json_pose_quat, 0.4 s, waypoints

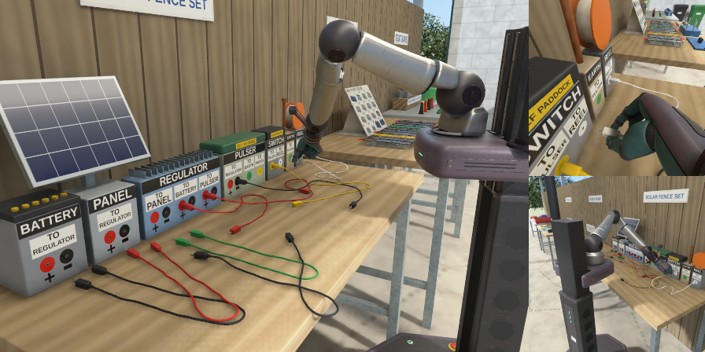R 516 -314 74, 54 -21 -82, -36 -93 0, 3, tips 16 33 124, 16 58 126, 7 45 63, -10 43 56, -22 42 51. Base. Camera 356 1156 425, 18 -94 -27, -98 -19 0
{"arm": {"position": [0.516, -0.314, 0.074], "rotation": [0.056, 0.937, -0.176, 0.296], "gripper": 0.003, "thumb": [0.016, 0.033, 0.124], "index": [0.016, 0.058, 0.126], "middle": [0.007, 0.045, 0.063], "ring": [-0.010, 0.043, 0.056], "little": [-0.022, 0.042, 0.051]}, "base": [0.000, 0.000, 0.000]}

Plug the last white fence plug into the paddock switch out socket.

{"arm": {"position": [0.535, -0.321, 0.057], "rotation": [0.055, 0.938, -0.175, 0.296], "gripper": 0.000, "thumb": [0.017, 0.043, 0.122], "index": [0.018, 0.048, 0.123], "ring": [-0.010, 0.042, 0.056], "little": [-0.021, 0.041, 0.051]}}
